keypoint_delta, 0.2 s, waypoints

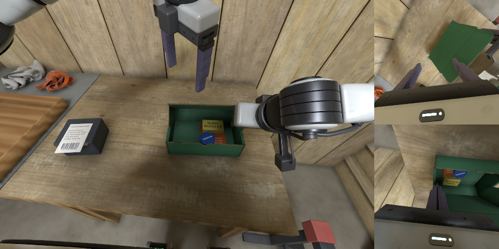R 168 349 300, 3 81 58, -99 -3 10, 2. L -5 214 355, 1 98 21, 64 15 -75, 104. Base. Camera 479, 0 76 65, 100 0 0

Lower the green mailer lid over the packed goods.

R500500501522503496478501500 L517512490499506470500494530 B500500500
